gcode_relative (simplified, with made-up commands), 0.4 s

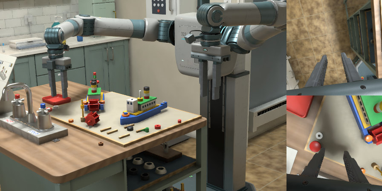R 737 -251 96, 0 1 -100, -28 96 1, 53. L 624 500 211, 0 0 -100, -4 -100 0, 40. Base. Camera 1738 1391 611, -65 -71 -27, -73 68 -3

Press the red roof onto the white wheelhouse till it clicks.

T1 G91 G1 X19.6 Y-44.2 Z-29.3 A0.0 B0.0 C0.8 S52.9
T2 G91 G1 X-0.1 Y-0.3 Z0.2
